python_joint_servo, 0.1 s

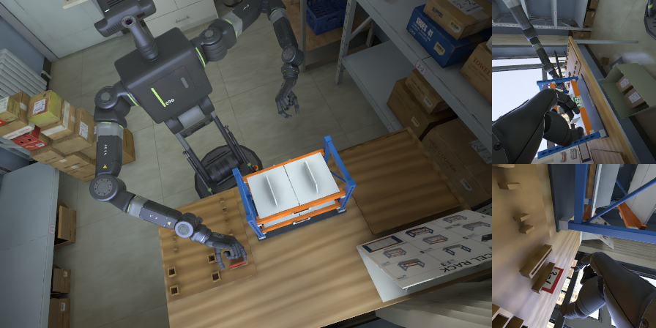R joints 75 33 -99 69 28 -12 -8, 691 -154 85, 80 -20 -57, 24 97 0, 49, tips 15 3 125, 16 90 125, 6 44 74, -10 40 66, -22 39 60. L joints 87 110 -106 127 133 -29 -127, 339 363 174, 76 0 -64, 0 100 0, 24, tips 15 -27 125, 24 -66 125, 6 -66 125, -10 -40 66, -22 -39 59. Torso joints 365. Base. Camera 899 -2 1069, -47 8 -88, 51 84 -19
right.servo_j([1.305, 0.568, -1.725, 1.212, 0.496, -0.203, -0.143])
right.gripper.move(0.049)
right.move_thumb(0.015, 0.003, 0.125)
right.move_index(0.016, 0.090, 0.125)
right.move_middle(0.006, 0.044, 0.074)
right.move_ring(-0.010, 0.040, 0.066)
right.move_little(-0.022, 0.039, 0.060)
left.servo_j([1.516, 1.920, -1.841, 2.209, 2.321, -0.505, -2.224])
left.gripper.move(0.024)
left.move_thumb(0.015, -0.027, 0.125)
left.move_index(0.024, -0.066, 0.125)
left.move_middle(0.006, -0.066, 0.125)
left.move_ring(-0.010, -0.040, 0.066)
left.move_little(-0.022, -0.039, 0.059)
torso.move(0.365)
base.move(0.000, 0.000, 0.000)

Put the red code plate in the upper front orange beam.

right.servo_j([1.289, 0.560, -1.714, 1.197, 0.485, -0.198, -0.143])
right.move_little(-0.021, 0.039, 0.059)
left.move_index(0.024, -0.067, 0.125)
left.move_little(-0.021, -0.039, 0.060)
